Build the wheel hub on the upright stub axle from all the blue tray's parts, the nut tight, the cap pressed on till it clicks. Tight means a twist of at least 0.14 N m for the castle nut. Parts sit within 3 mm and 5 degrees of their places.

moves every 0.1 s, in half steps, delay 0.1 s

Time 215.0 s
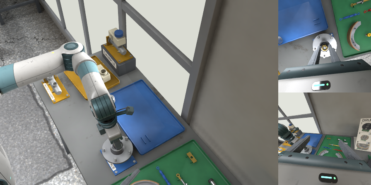C550 R510694322547543577570535438128e473742237 L479751391510599504541500409035e432696463

L496498501492438510500
L497496499497428502500
L496498501500428500500
L498500501500448500500
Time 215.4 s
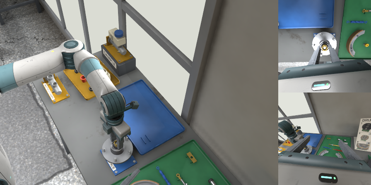C550 R510694322547543577570535438128e472742237 L478751391500600500567500426035e432693462

L498500501
hold
hold
hold
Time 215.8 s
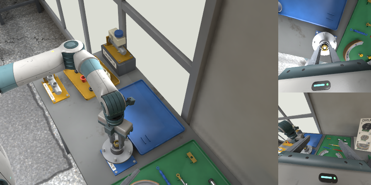C550 R510694322547543577570535438128e472742237 L478751391500600500582500443035e432693462

L496498501500500500482
hold
hold
hold
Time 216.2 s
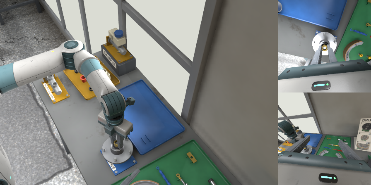C550 R511694322547543577570535438128e472742237 L478751391500600500583500444023e432693462

L497498502500504500500
L497498502500532500500
L497498502500564500490
L497498502500598500500
L496498501500620500500
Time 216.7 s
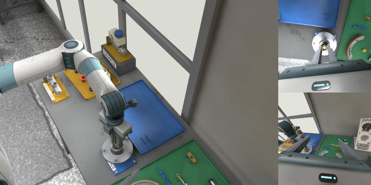C550 R510694322547543577570535438128e472742237 L478751391500600500569500427023e432693462

L496498501500632500500
L496498501500636500500
L496498501500638500500
L497498502500638500500
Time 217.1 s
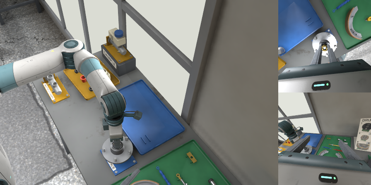C550 R510694322547543577570535438128e472742237 L478751391500600500502500400023e432693462

L497498502500638500500
L497498502500638500500
L497498502500638500500
L497498502500638500500
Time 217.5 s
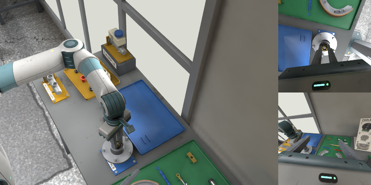C550 R510694322547543577570535438128e472742237 L478751391500600500430500428023e432692462

L497498502500638500500
L497498502500638500500
L497498502500638500500
L497498502500638500500
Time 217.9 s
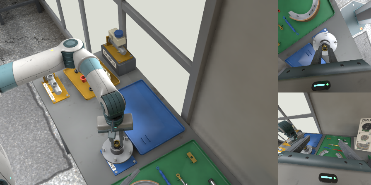C550 R510694322547543577570535438128e473742237 L478752391500600500400500499023e432692463

L497498502500636500500
L497498502500636500500
L497498502500636500500
L497498502500638500500
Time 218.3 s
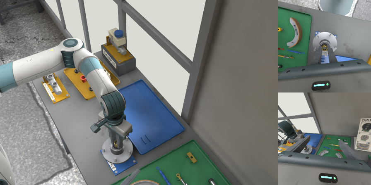C550 R510694322547543577570535438128e472742237 L478752391500600500429500570023e432691463

L497498502500638500500
L497498502500638500500
L497498502500638500500
L497498502500634500500
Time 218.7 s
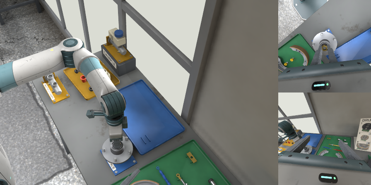C550 R510694322547543577570535438128e472742237 L478752391500600500500500600023e432691463

L497498502500620500500
L497498502500600500500
L497498502502566499500
hold
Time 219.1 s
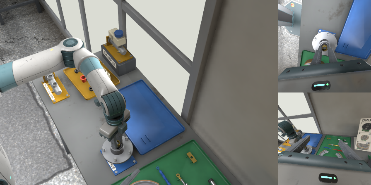C550 R510694322547543577570535438128e473742237 L478752391500600500562500579023e432691463

hold
hold
hold
L497498502500500500512
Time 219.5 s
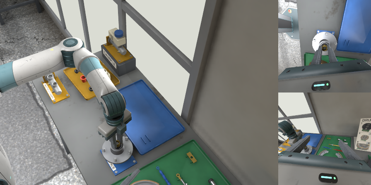C550 R510694322547543577570535438128e473742237 L478752391500600500569500573023e432691463

hold
hold
hold
L499498498502494499500
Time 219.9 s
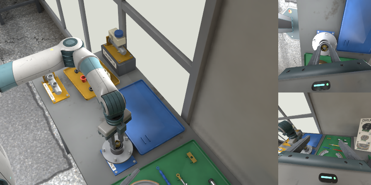C550 R510694322547543577570535438128e473742237 L478752392500600500569500573035e432691463

L497498499500468500500
L497498499500436500500
L497498499500402500500
L498498501500380500500
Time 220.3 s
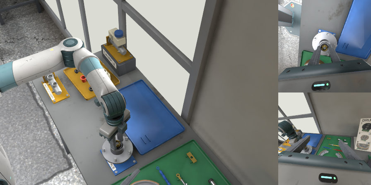C550 R510694322547543577570535438128e472742237 L478752391500600500552500586035e432691463

L498498501500370500500
L497498502500366500500
L496498501500364500500
L496498501500364500500
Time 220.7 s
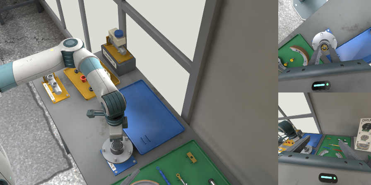C550 R510694322547543577570535438128e472742237 L478752392500600500481500598035e432691463

L497498499500364500500
L497498499500364500500
L498498501500364500500
L498498501500364500500
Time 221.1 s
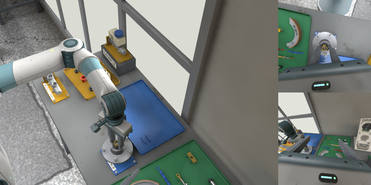C550 R510694322547543577570535438128e472742237 L478752391499600500417500556035e432691462

L498498501500364500500
L497498499500362500500
L496498501502362499500
L496498501502364499500
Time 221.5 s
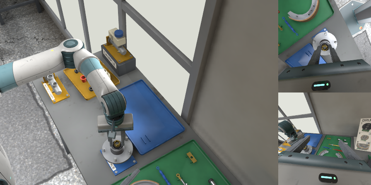C550 R510694322547543577570535438128e472742237 L478752391499600500404499471035e432692462

L497498499500364500500
L497498499499364498500
L498498501499364498500
L497498502500364500500
